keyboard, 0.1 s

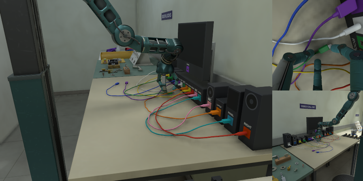R 155 329 1039, 6 100 1, 66 -3 -75, 37, tips 0 -18 153, 38 22 153, -15 9 153. Base. Camera 1210, -1 30 95, 100 3 0

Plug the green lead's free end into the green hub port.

> f3 x1
